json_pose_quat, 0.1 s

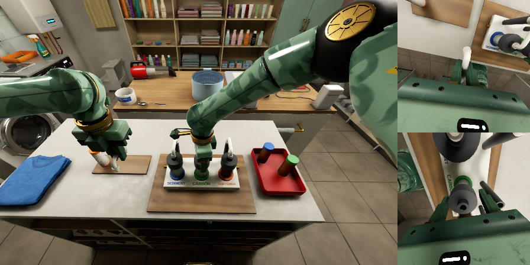R 437 -7 131, 1 0 -100, 99 15 1, 68. L 378 235 238, 1 0 -100, -1 -100 0, 11. Base. Head 0 45. Camera 124 2 591, 71 0 -71, 1 -100 0
{"right": {"position": [0.437, -0.007, 0.131], "rotation": [0.003, 0.651, 0.759, 0.001], "gripper": 0.068}, "left": {"position": [0.378, 0.235, 0.238], "rotation": [0.000, -1.000, 0.005, -0.006], "gripper": 0.011}, "base": [0.000, 0.000, 0.000], "head": [0.007, 0.786]}

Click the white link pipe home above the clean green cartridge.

{"right": {"position": [0.438, -0.008, 0.130], "rotation": [0.003, 0.535, 0.845, 0.001]}, "left": {"position": [0.378, 0.234, 0.238], "rotation": [0.001, -1.000, 0.005, -0.005], "gripper": 0.000}, "head": [0.005, 0.786]}
